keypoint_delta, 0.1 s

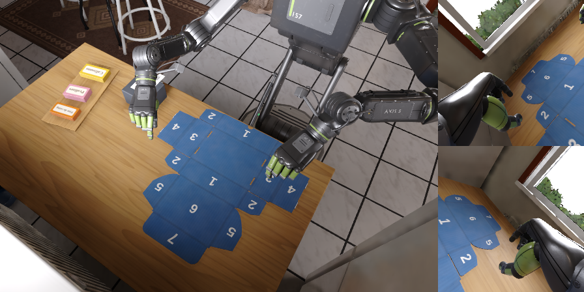R -205 770 526, -1 93 -36, -3 -36 -93, 31, tips 15 14 124, 15 76 126, 6 43 73, -10 40 66, -21 39 59. L 154 704 354, -21 97 -14, 77 25 59, 26, tips 15 -18 124, 15 -74 125, 6 -44 74, -10 -40 65, -22 -39 59. Base. Camera 918, 0 85 52, 100 0 0

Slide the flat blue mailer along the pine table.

R499506500t500501500i500502500m500500500r500500500l500500500 L508542473490500496480492498t500502500i500496500m500500501r500500501l500500500 B500500500
